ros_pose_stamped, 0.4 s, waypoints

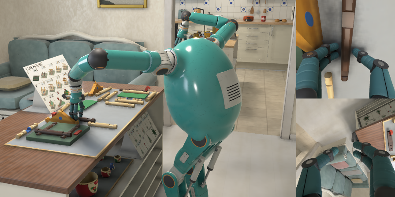R 405 -399 285, 27 -12 -95, 1 99 -12, 32, tips 0 -25 145, 12 24 147, -12 24 147. L 416 484 27, 1 -1 -100, 42 -91 1, 31, tips 0 24 146, 12 -24 147, -12 -24 147. Base. Camera -993 1504 669, 63 -71 -30, -75 -66 -1
right_pose: {position: {x: 0.4046, y: -0.3989, z: 0.2848}, orientation: {x: -0.001, y: 0.989, z: -0.059, w: 0.139}}
right_gripper: {position: 0.0321}
right_thumb: {thumb_x: 0.0000, thumb_y: -0.0251, thumb_z: 0.1454}
right_index: {index_x: 0.0115, index_y: 0.0241, index_z: 0.1468}
right_middle: {middle_x: -0.0115, middle_y: 0.0241, middle_z: 0.1468}
left_pose: {position: {x: 0.4164, y: 0.4840, z: 0.0272}, orientation: {x: 0.977, y: 0.213, z: 0.003, w: 0.004}}
left_gripper: {position: 0.0308}
left_thumb: {thumb_x: 0.0000, thumb_y: 0.0242, thumb_z: 0.1460}
left_index: {index_x: 0.0115, index_y: -0.0236, index_z: 0.1471}
left_middle: {middle_x: -0.0115, middle_y: -0.0238, middle_z: 0.1470}
base: {forward: 0.0000, left: 0.0000, turn_left: 0.000}

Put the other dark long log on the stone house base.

right_gripper: {position: 0.0320}
right_thumb: {thumb_x: 0.0000, thumb_y: -0.0250, thumb_z: 0.1454}
right_index: {index_x: 0.0115, index_y: 0.0240, index_z: 0.1469}
right_middle: {middle_x: -0.0115, middle_y: 0.0240, middle_z: 0.1469}
left_pose: {position: {x: 0.4164, y: 0.4840, z: 0.0274}, orientation: {x: 0.977, y: 0.213, z: 0.003, w: 0.004}}
left_gripper: {position: 0.0047}
left_thumb: {thumb_x: 0.0000, thumb_y: 0.0144, thumb_z: 0.1450}
left_index: {index_x: 0.0115, index_y: -0.0142, index_z: 0.1461}
left_middle: {middle_x: -0.0115, middle_y: -0.0144, middle_z: 0.1461}
